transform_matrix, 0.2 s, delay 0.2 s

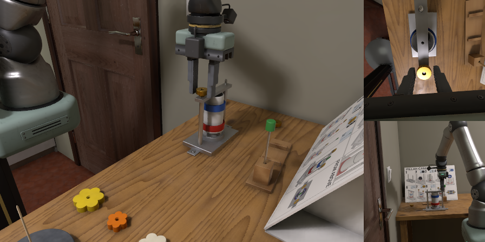R 204 -469 152, 0 0 -100, 4 -100 0, 34. Camera -245 -762 349, 70 55 -46, 61 -79 0
matrix: 0.999 0.038 -0.004 0.204 0.038 -0.999 -0.001 -0.469 -0.004 0.001 -1.000 0.152; gripper: 0.034

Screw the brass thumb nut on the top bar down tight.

matrix: 0.600 0.800 -0.002 0.205 0.800 -0.600 -0.005 -0.469 -0.005 0.001 -1.000 0.152
